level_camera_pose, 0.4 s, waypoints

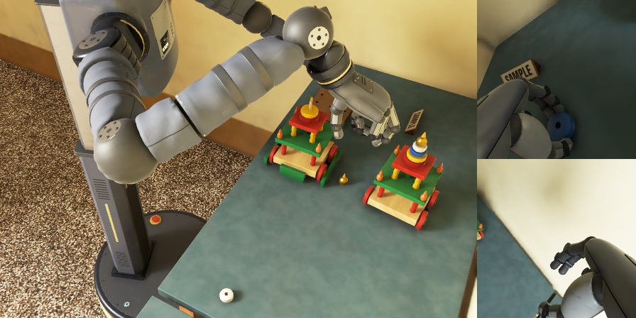R 206 565 615, 0 100 0, 99 0 -15, 48, tips 15 16 124, 23 78 125, 6 79 125, -10 40 66, -21 39 59. L 420 1086 1210, 3 100 0, -99 3 13, 35, tips 15 -22 124, 23 -72 125, 7 -72 125, -10 -40 61, -21 -40 55. Base. Camera 1101, 0 71 70, 100 0 0
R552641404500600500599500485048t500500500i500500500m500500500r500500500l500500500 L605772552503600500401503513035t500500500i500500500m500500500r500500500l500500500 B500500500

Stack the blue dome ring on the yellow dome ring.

Rt500501500m500499500 L604769552503600500401503513020t501485497i499508498m500506498r500500497l500500498
